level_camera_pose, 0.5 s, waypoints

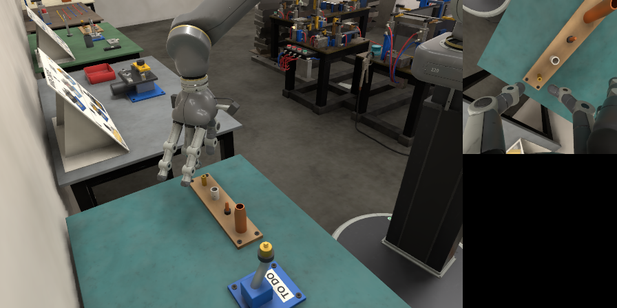R -100 459 690, -1 100 -5, -41 -5 -91, 44, tips 0 -41 176, 30 125 157, 0 25 178, -30 125 157. Camera 561, -3 55 83, 100 6 0
R475615422499600495459495409044t500500500i500500500m500500500r500500500

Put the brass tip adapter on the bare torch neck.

R475621422497600495448494415020t500514500i500498502m500492498r500498502
